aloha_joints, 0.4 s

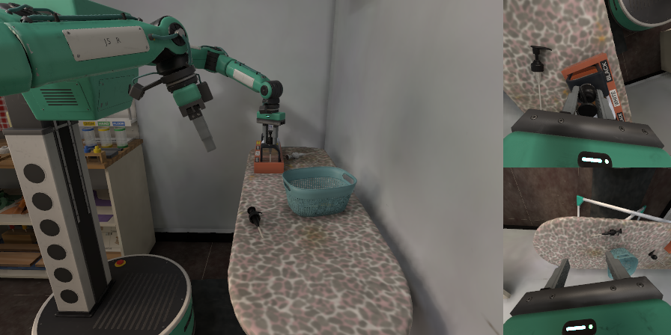R joints 65 73 -64 136 72 -83 47, 461 -298 1005, 33 8 -94, -25 97 0, 71. L joints 81 48 -101 92 84 -73 103, 612 298 841, -1 0 -100, -85 53 0, 32. Torso joints 651. Base. Camera 579 -910 1170, -4 94 -35, 100 4 -1
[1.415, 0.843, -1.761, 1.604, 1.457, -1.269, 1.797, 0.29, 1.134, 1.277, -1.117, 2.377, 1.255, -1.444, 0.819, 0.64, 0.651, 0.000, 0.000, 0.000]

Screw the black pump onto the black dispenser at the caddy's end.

[1.426, 0.841, -1.777, 1.600, 1.472, -1.259, 0.905, 0.20, 1.135, 1.276, -1.117, 2.376, 1.256, -1.445, 0.819, 0.64, 0.650, 0.000, 0.000, 0.000]
